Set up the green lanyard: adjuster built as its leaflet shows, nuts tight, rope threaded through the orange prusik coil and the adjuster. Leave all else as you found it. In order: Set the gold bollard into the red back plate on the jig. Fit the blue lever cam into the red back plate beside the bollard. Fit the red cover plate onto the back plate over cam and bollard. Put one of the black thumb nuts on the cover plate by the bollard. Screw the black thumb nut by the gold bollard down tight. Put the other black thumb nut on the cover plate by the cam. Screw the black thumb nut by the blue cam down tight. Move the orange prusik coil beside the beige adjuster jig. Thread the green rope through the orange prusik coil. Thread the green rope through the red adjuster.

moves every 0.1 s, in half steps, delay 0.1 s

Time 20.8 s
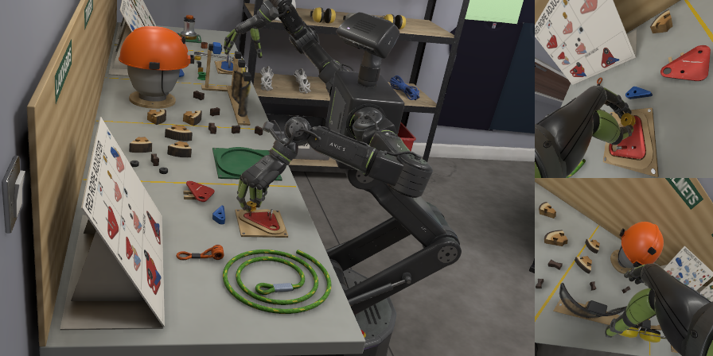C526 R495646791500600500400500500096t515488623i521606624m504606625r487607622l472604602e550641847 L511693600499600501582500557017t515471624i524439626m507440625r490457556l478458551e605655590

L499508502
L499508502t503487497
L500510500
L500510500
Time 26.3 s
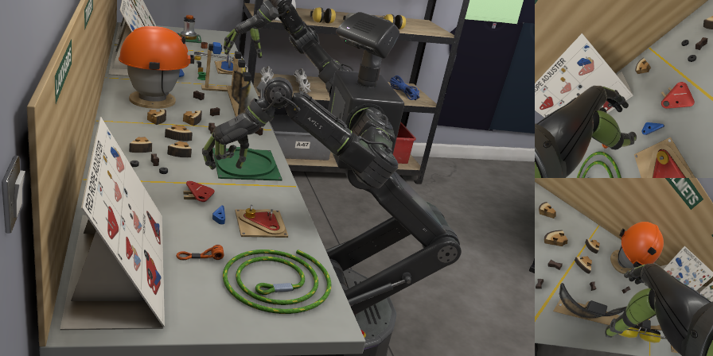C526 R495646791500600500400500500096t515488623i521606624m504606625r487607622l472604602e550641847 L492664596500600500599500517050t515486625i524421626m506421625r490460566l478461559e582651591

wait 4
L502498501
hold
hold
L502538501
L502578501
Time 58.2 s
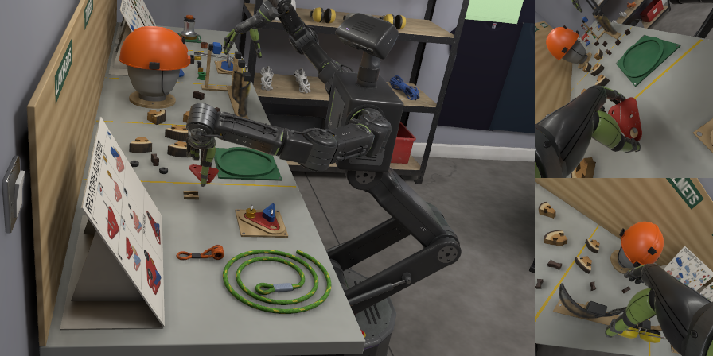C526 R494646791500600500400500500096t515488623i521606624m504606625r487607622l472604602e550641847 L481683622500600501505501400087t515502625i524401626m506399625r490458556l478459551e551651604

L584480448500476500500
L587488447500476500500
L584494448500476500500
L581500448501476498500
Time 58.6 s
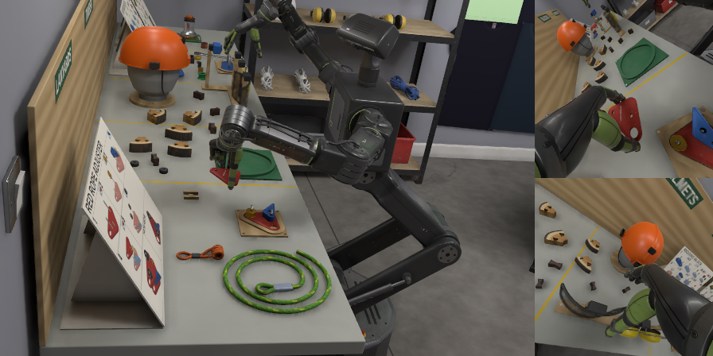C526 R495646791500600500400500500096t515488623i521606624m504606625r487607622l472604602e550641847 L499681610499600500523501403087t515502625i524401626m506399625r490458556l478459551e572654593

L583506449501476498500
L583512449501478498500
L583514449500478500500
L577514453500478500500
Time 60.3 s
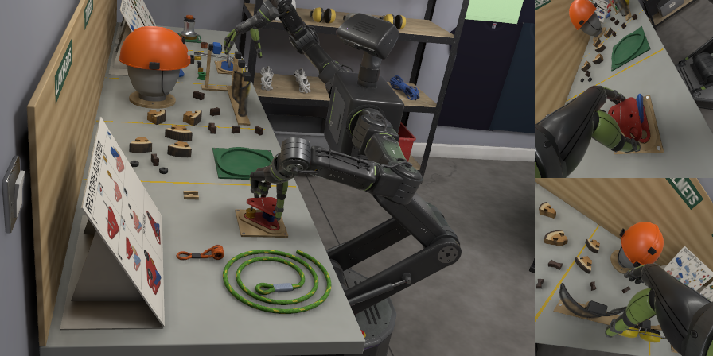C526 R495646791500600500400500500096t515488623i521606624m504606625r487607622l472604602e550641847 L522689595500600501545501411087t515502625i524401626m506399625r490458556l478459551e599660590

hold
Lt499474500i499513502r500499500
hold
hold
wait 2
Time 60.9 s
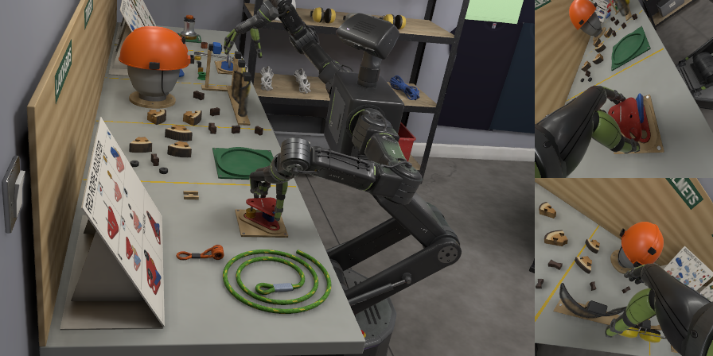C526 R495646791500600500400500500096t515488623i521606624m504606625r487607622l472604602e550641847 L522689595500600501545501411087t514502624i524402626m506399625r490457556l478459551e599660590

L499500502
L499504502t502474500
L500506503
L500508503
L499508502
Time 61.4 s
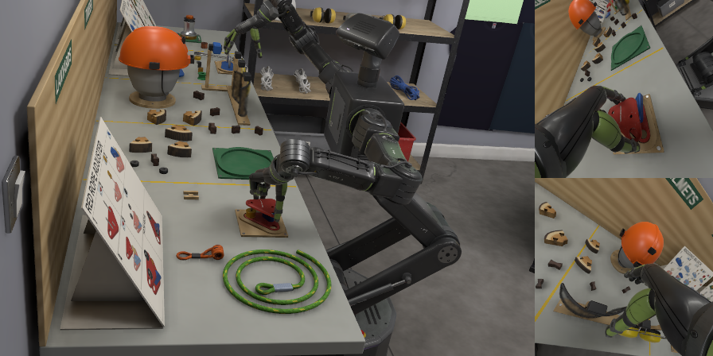C526 R495646791500600500400500500096t515488623i521606624m504606625r487607622l472604602e550641847 L522691595500600501545501411087t515502624i524402626m506399625r490457556l478459551e599660590

L499508502
L500508500
L500510500
L500510500
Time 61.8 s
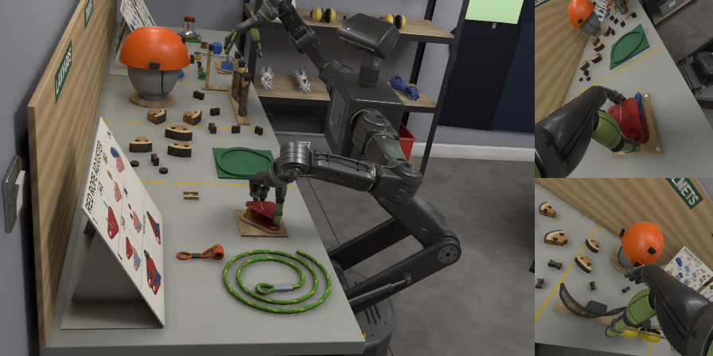C526 R495646791500600500400500500096t515488623i521606624m504606625r487607622l472604602e550641847 L522693595500600501545501411087t515502624i524401626m506399625r490457556l478459551e600660590

L500498500500500500500t502474495i500515500m500518498
L504496498t501479494i500520498m500519497
Lt501483495i500519498m500518497
Lt501489497i500517498m500514498
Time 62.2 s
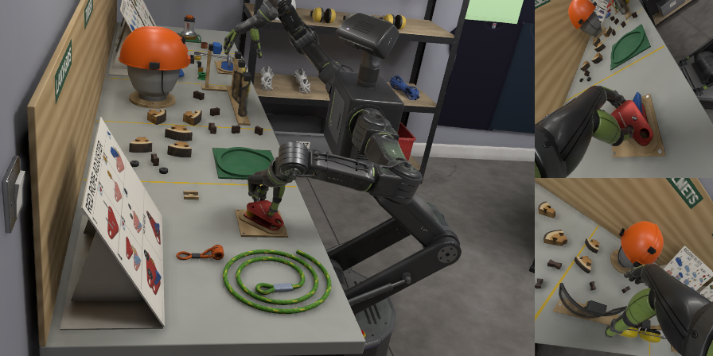C526 R495646791500600499400500500096t515488623i521606624m504606625r487607622l472604602e550641847 L521692596499600502545502411040t516469622i523412627m506417625r490457556l478459551e599660590

Lt501489497i500516498m500512498
Lt501488497i499516498m500511498
Lt501486496i499517498m500512497
Lt502486496
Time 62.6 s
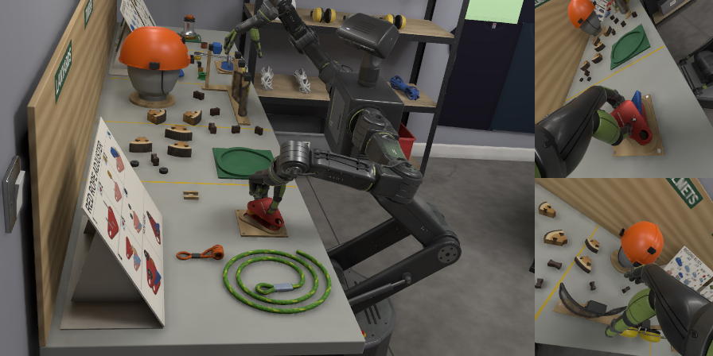C526 R495646791500600499400500500096t515488623i521606624m504606625r487607622l472604602e550641847 L522692596499600501545501411029t515467622i523419625m506426624r490457556l478459551e600660590

hold
hold
L501510496
L501506496501502498500
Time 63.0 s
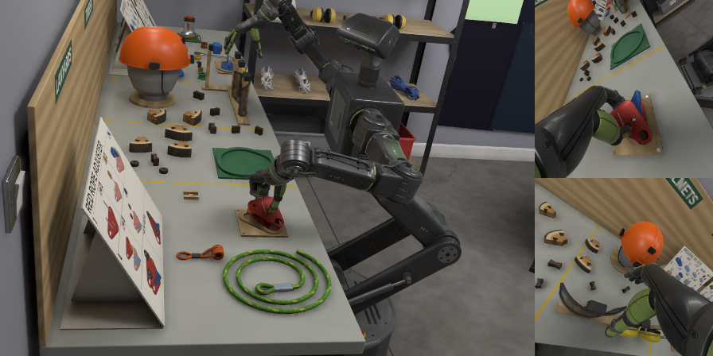C526 R495646791500600499400500500096t515488623i521606624m504606625r487607622l472604602e550641847 L522691595499600500545501411026t515467622i523421625m506429624r490457556l478459551e600660590

L501504496
L501504496t502484495i499515498m500509498
L502502494
L504502495
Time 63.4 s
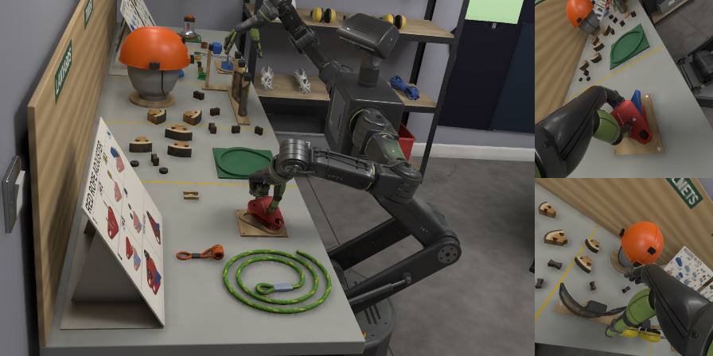C526 R495646791500600499400500500096t515488623i521606624m504606625r487607622l472604602e550641847 L522691595500600500545500410023t515465622i523423625m506432624r490457556l478459551e599660590

Lt502484495i499515498m500509498
L504504498
L503502500
hold
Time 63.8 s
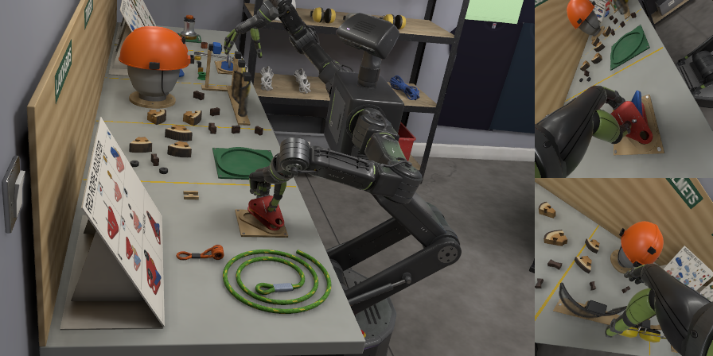C526 R495646791500600500400500500096t515488623i521606624m504606625r487607622l472604602e550641847 L522690595500600500545500411019t515463622i523426625m506433624r490457556l478459551e599660590

L501504498t503485494
L498502499
hold
L500502497
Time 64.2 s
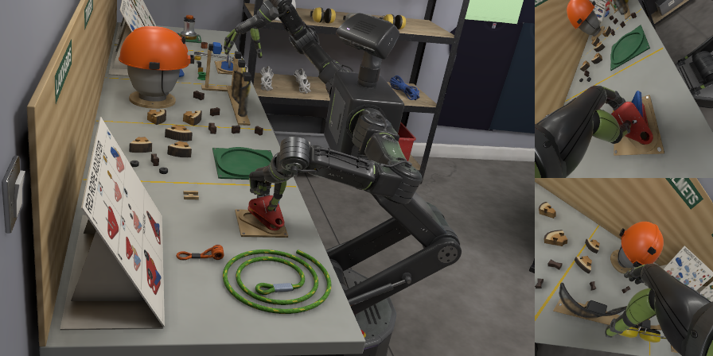C526 R495646791500600500400500500096t515488623i521606624m504606625r487607622l472604602e550641847 L522690595500600500545500410017t515462621i523427625m506434624r490457556l478459551e599660590

hold
L502502497
Lt502485495i499514498m499510497
hold
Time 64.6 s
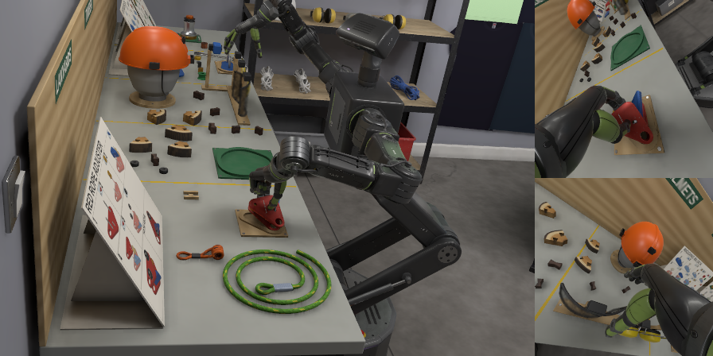C526 R495646791500600500400500500096t515488623i521606624m504606625r487607622l472604602e550641847 L522689595500600500544500410015t515461621i523427625m506434624r490457556l478459551e599660590

hold
hold
L500500497
L500494497
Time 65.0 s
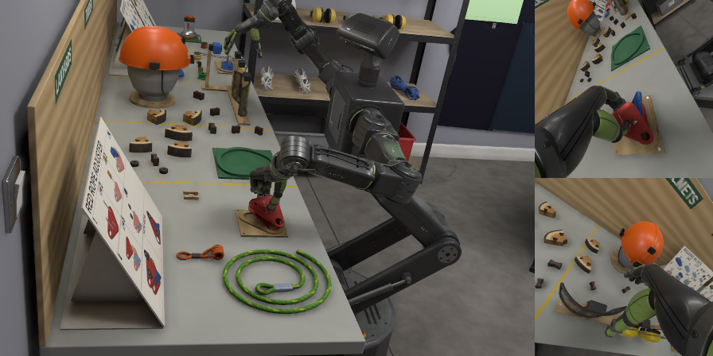C526 R495646791500600500400500500096t515488623i521606624m504606625r487607622l472604602e550641847 L522689595500600500545500410014t515461622i523428625m506436625r490457556l478459551e599660590

hold
Lt503483493i499513497m500510495
hold
hold
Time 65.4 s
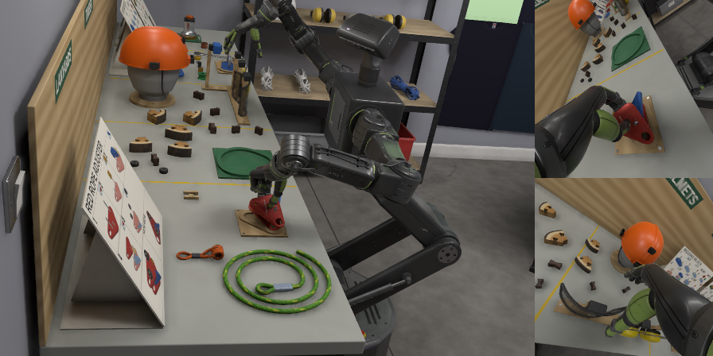C526 R495646791500600500400500500096t515488623i521606624m504606625r487607622l472604602e550641847 L522688595500600500545500410011t515460621i523430625m506437625r490457556l478459551e598660590

L500502500500498500500
L497502500498494499500
L494504501495492496500
L493506502494492495500
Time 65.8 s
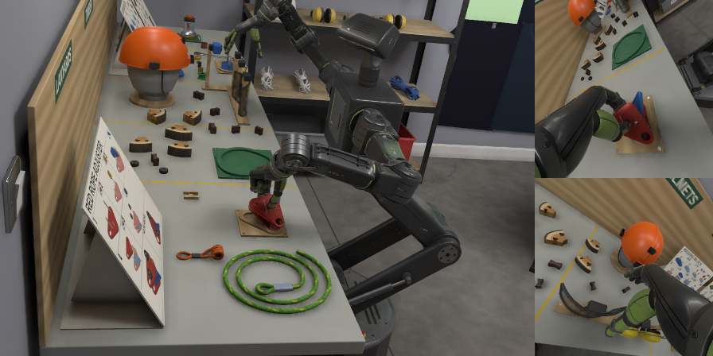C526 R495646791500600500400500500096t515488623i521606624m504606625r487607622l472604602e550641847 L522688595502600498548498412011t515459621i523431625m507437625r490457556l478459551e598660590

L493506502495492496500
L494506501495492496500
L496506502492492497500
L496506502492494497500
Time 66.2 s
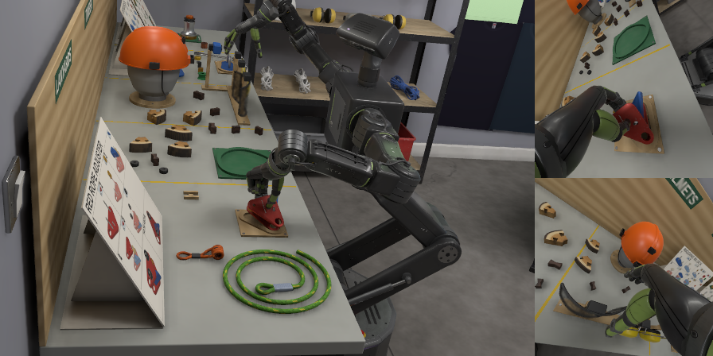C526 R495646791500600500400500500096t515488623i521606624m504606625r487607622l472604602e550641847 L521689595505600493553491415011t515459621i523431625m507437625r490457556l478459551e598659590

L496508502492496497500t502485494m499511495
L498508503491498498500
L499508504490498500500
L498510503488498499500
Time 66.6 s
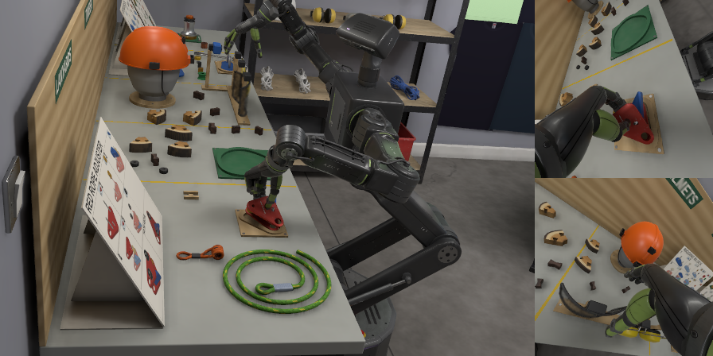C526 R495646791500600500400500500096t515488623i521606624m504606625r487607622l472604602e550641847 L520690596507599486554484417010t515459621i523431625m506437625r490457556l478459551e598659590

L498510503490498497500
L498510503490498497500
L498510503491500498500
L499510502491500498500
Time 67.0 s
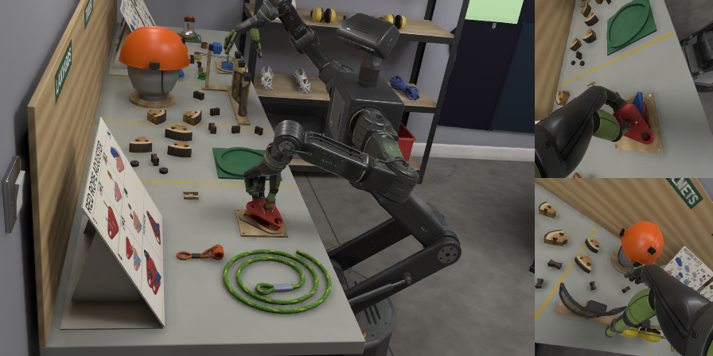C526 R495646791500600500400500500096t515488623i521606624m504606625r487607622l472604602e550641847 L520691597509597479555477420010t515459621i523431625m506437625r490457556l478459551e597659590

L499510502493500500500
L500508500
hold
hold
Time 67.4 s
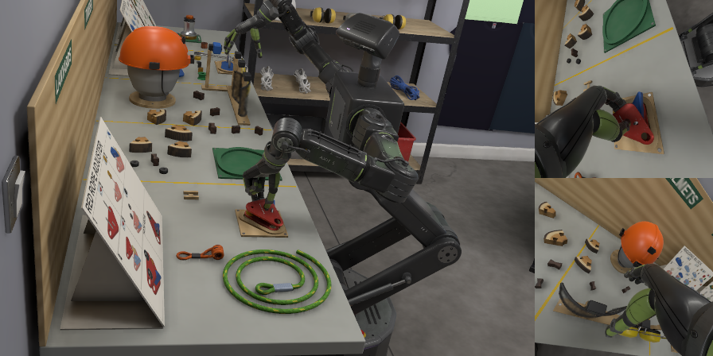C526 R495646791500600500400500500096t515488623i521606624m504606625r487607622l472604602e550641847 L520692598510596474554473421010t515459621i523431625m506437625r490457556l478459551e596659590

L501504496500500500500
L500506497498498499500
L500508497497498500500
L500508497497498500500
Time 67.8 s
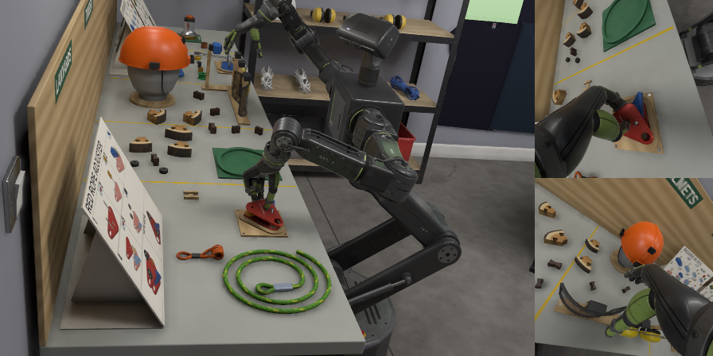C526 R495646791500600500400500500096t515488623i521606624m504606625r487607622l472604602e550641847 L520692598511595472555471422010t515459621i523431625m506437625r490457556l478459551e596659590

L500508497496498499500
L498508499496498499500
L500508500494500501500
L501508498494500501500
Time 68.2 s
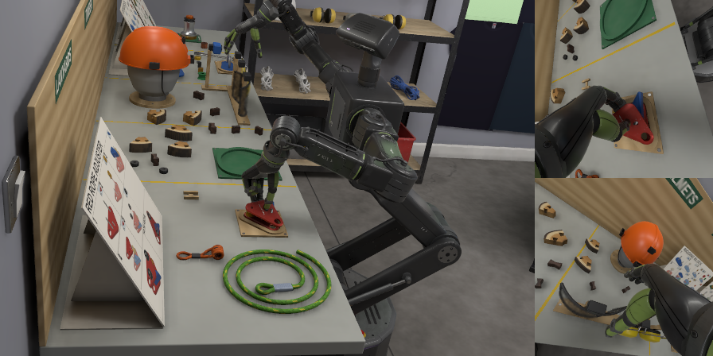C526 R495646791500600500400500500096t515488623i521606624m504606625r487607622l472604602e550641847 L519692598512594468555467424010t515459621i523431625m506437625r490457556l478459551e596659590

L501510498496500499500
L500510500496500499500t503484494i499513497m499509496
L501510498496500499500
L500508497497500500500
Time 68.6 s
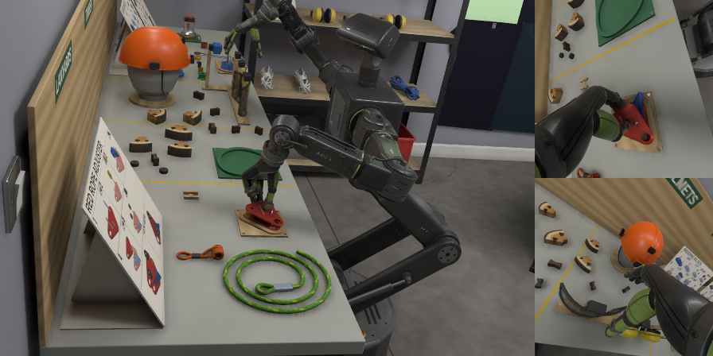C526 R495646791500600499400500500096t515488623i521606624m504606625r487607622l472604602e550641847 L519693599512592463555463426010t515459622i523431625m506437625r490457556l478459551e595659590

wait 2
Lt502489496i499510498m500506497
Lt502492497i500508498m500505497
Lt501495498i500506499m500504498
Lt501497499m500503498
Lt501498499i500505499m500502498
L501506496t501498500i500504499m500502499
L501504498t500499500m500502499
Lm500502499
L502504501t500499500i499503499
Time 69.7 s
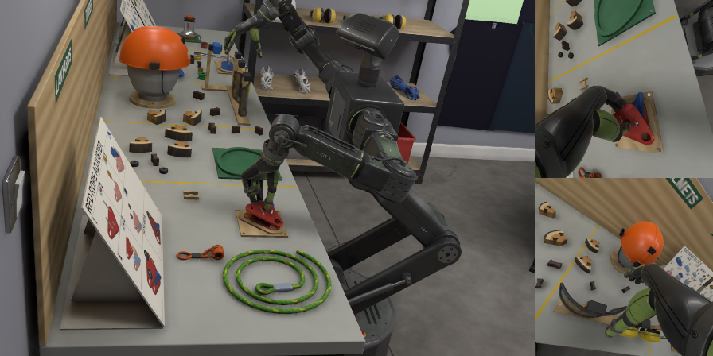C526 R495646791500600500400500500096t515488623i521606624m504606625r487607622l472604602e550641847 L519693599512592463556462426012t515461622i524432625m507436625r490457556l478459551e595659590

L503502502m500501499
L502502504t501499500i500502500
L502502504l500500501
L502502504t502499500
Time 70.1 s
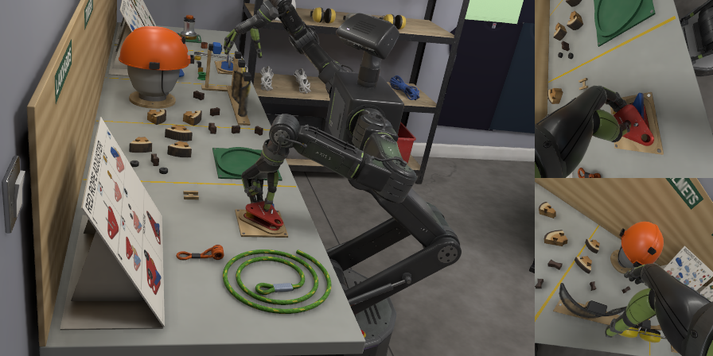C526 R495646791500600500400500500096t515488623i521606624m504606625r487607622l472604602e550641847 L519693599512592463556463426013t514462622i523432625m507436625r490457556l478459551e595659590

L504502505r500500501
L504502505i500501500
hold
hold
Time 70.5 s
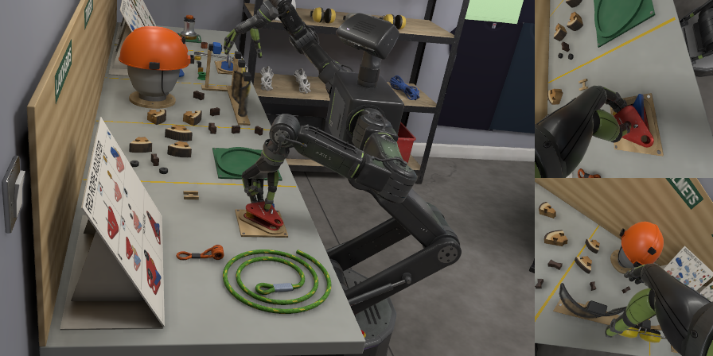C526 R495646791500600500400500500096t515488623i521606624m504606625r487607622l472604602e550641847 L519693600512592463556463426014t514464623i524432625m507436624r490457557l478459552e596659590

Lm499500500
L502500504t501499500m499500500
L502498504t500501500i500499500m500499500
hold
L502496501t500503500i500497500m501497500
L502496501t500501500i500499500m500499500
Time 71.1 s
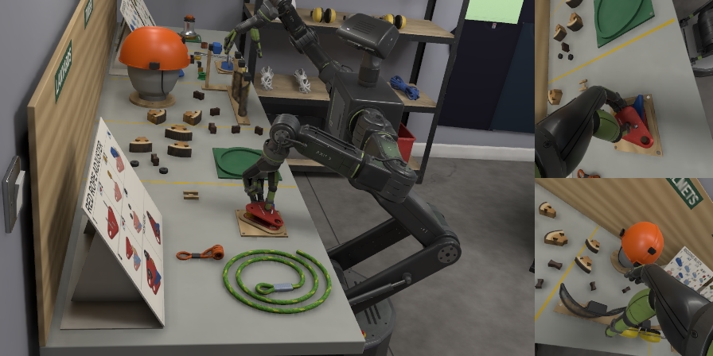C526 R495646791500600500400500500096t515488623i521606624m504606625r487607622l472604602e550641847 L520693600512592463556463426017t514465623i524431625m506435625r490457557l478459552e596659590

L500496503t500511501i500493500m500492500r500501501l500501501
L500496503t501510501i500495500m500494500r500502503l501501503
L500494503t501517501i500489500m500488500r500501503l500501503
Lt501508501i500498500m500496501
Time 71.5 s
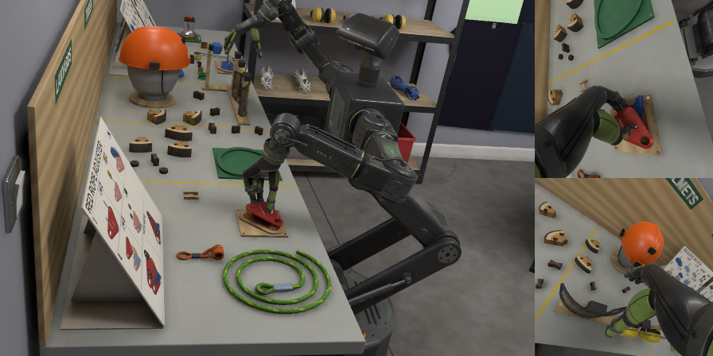C526 R495646791500600500400500500096t515488623i521606624m504606625r487607622l472604602e550641847 L520693601512592463556463425033t514474624i524425625m506428625r490458559l478460553e596659590

L502496501t501511500i500495500m500492500r500502504l500500502
L502496501t501506500i500499500m500496500
Lt500508500i500495500m500494500r500502504
L500496503r500500502l500500502
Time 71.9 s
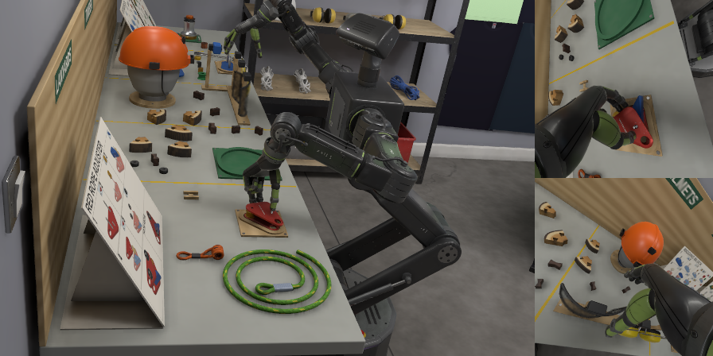C526 R495646791500600500400500500096t515488623i521606624m504606625r487607622l472604602e550641847 L520692601512592463556463425051t515486624i524420625m506420625r490460563l478460556e596659590

Lt500503500r500500502
L500494503r500499501
L500488503r500499501l501501502
L502480504l501501502
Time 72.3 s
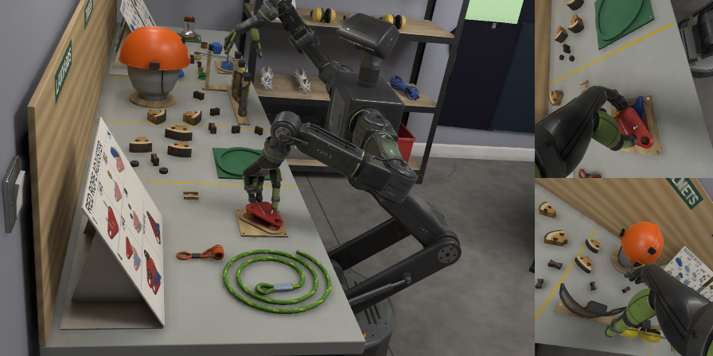C526 R495646791500600500400500500096t515488623i521606624m504606625r487607622l472604602e550641847 L520691601512592463556463426058t515490624i524417625m506417625r490460565l478460558e596659590

L502474501512500504500
L501470498524498508500
L502470494532498511500
L502472494534498511500
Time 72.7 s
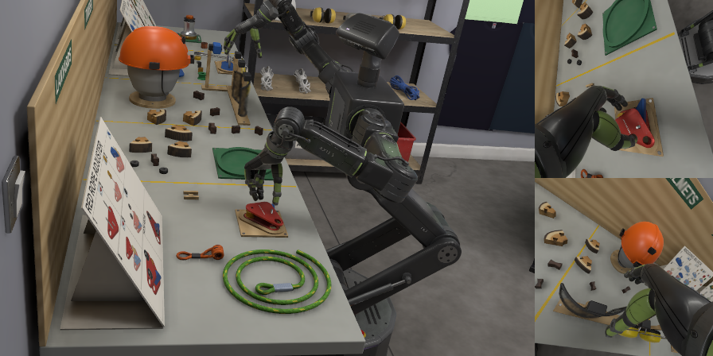C526 R495646791500600500400500500096t515488623i521606624m504606625r487607622l472604602e550641847 L520686602509596474557474422058t515490624i524417625m506417625r490460566l479461559e597659590

L502472494536498512500
L502474494534498511500
L501484496522498507500
hold
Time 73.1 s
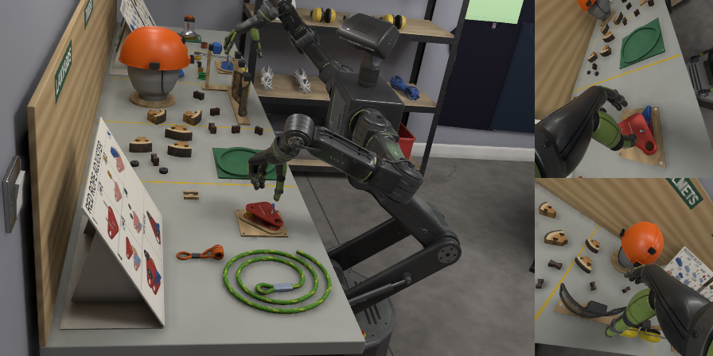C526 R495646791500600500400500500096t515488623i521606624m504606625r487607622l472604602e550641847 L520681601502600497559496420058t515490624i524417625m506417625r490460566l479461559e600659590

hold
L500498503500500500500
L497498500
L484504495
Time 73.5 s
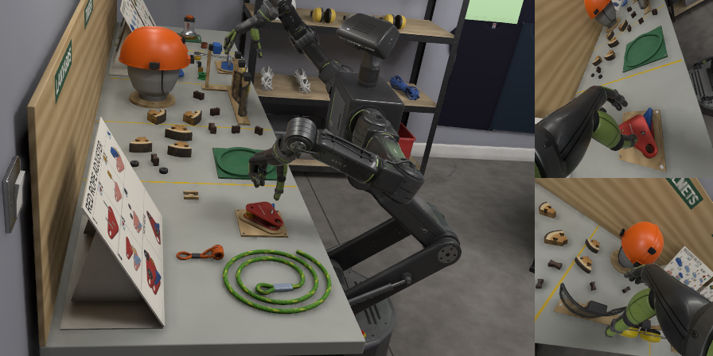C526 R495646791500600500400500500096t515488623i521606624m504606625r487607622l472604602e550641847 L520681601501600501560500420058t515490624i524417625m506417625r490460566l479461559e600659590

L468512489
L461516486
L459516485
L460514483
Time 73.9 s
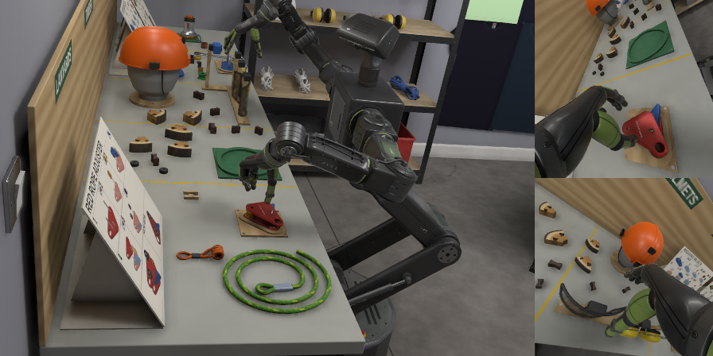C526 R495646791500600500400500500096t515488623i521606624m504606625r487607622l472604602e550641847 L513684598501600501560500420058t515490624i524417625m506417625r490460566l479461559e593659590

L464514485
L471520488
L480524493
L490526497
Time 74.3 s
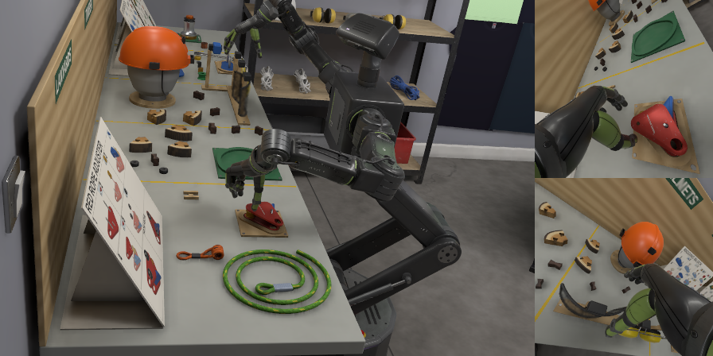C526 R495646791500600500400500500096t515488623i521606624m504606625r487607622l472604602e550641847 L506689595501600501560500420058t515490624i524417625m506417625r490460566l479461559e588659590

L497524500
L500514500
L502504501
hold
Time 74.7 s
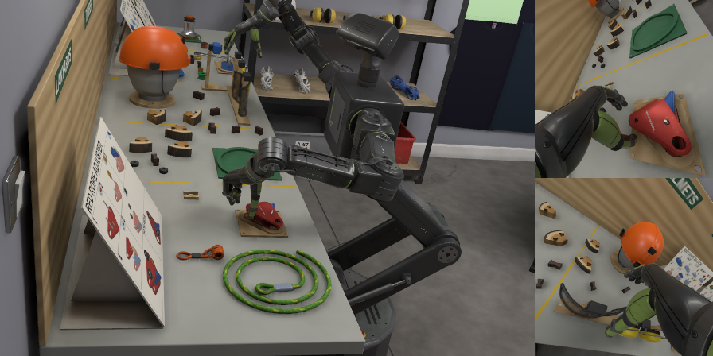C526 R495646791500600500400500500096t515488623i521606624m504606625r487607622l472604602e550641847 L506693595501600500560500420058t515490624i524417625m506417625r490460566l479461559e588659590

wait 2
L501498506
L501498508
L503498510
L503498510
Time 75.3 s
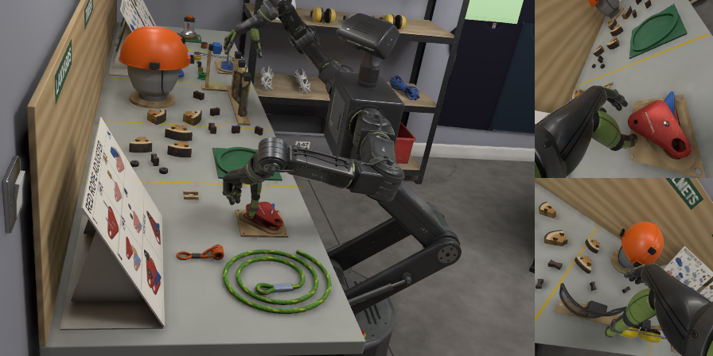C526 R495646791500600500400500500096t515488623i521606624m504606625r487607622l472604602e550641847 L506693596501600500560500420058t515490624i524417625m506417625r490460566l479461559e588659590

L501496508
L500496510
L497496510
L497496510
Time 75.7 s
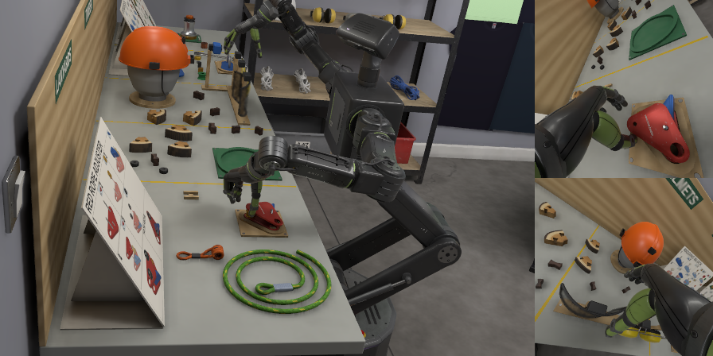C526 R495646791500600500400500500096t515488623i521606624m504606625r487607622l472604602e550641847 L506692598501600500560500420058t515490624i524417625m506417625r490460566l479461559e589659590

L497496510
L498496509
L498496509
L498496509
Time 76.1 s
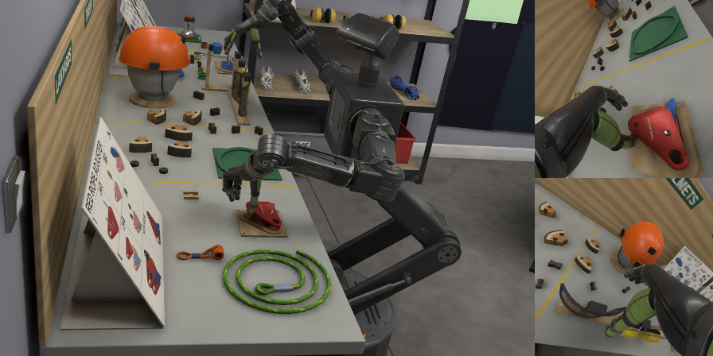C526 R495646791500600500400500500096t515488623i521606624m504606625r487607622l472604602e550641847 L505692599501600500560500420058t515490624i524417625m506417625r490460566l479461559e588659590

L498496509t501499500
L498496509
L498496509
L501496508
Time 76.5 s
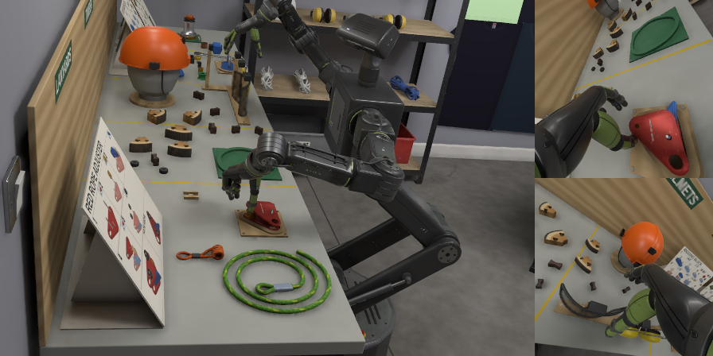C526 R495646791500600500400500500096t515488623i521606624m504606625r487607622l472604602e550641847 L505692601501600500560500420059t514491624i524417625m506417625r490460566l479461559e588659590

Lt502498500
hold
Lt501499500
hold
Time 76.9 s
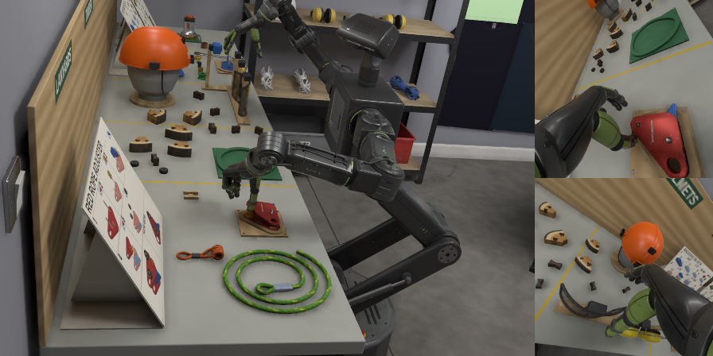C526 R495646791500600500400500500096t515488623i521606624m504606625r487607622l472604602e550641847 L505692601501600500560500420058t515490624i524417625m506417625r490460566l479461559e588659590

hold
hold
L497498498
L495494494
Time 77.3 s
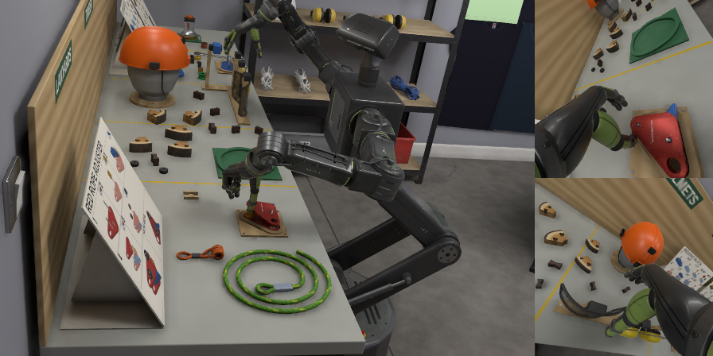C526 R495646791500600500400500500096t515488623i521606624m504606625r487607622l472604602e550641847 L505692601501600500560500420058t515490624i524417625m506417625r490460566l479461559e588659590

L497482498
L505472504t499500500
L515480514
L524492521
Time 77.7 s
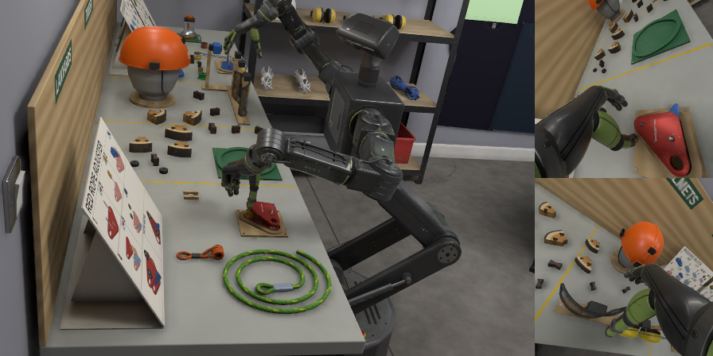C526 R495646791500600500400500500096t515488623i521606624m504606625r487607622l472604602e550641847 L505689601501600500560500420058t516489624i524417625m506417625r490460566l479461559e587659590

L526498525
L525500524
L516500515
hold
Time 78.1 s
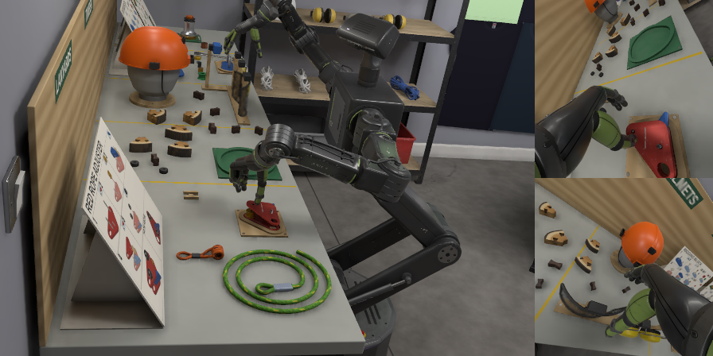C526 R495646791500600500400500500096t515488623i521606624m504606625r487607622l472604602e550641847 L510688606500600500560500420058t515489624i524417625m506417625r490460566l479461559e594659590

hold
hold
L499500502
L499504502
L500508500
